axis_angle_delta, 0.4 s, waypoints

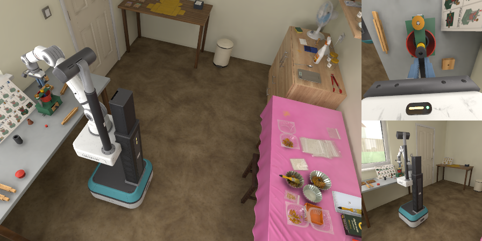R 607 -163 231, 0 0 -100, 100 -1 0, 13. Base. Camera -667 831 1441, 12 -63 -77, -96 -27 7

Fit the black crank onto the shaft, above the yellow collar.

position: 0.0 0.0 -1.0; gripper: 0.0
base: 0.0 0.0 0.0
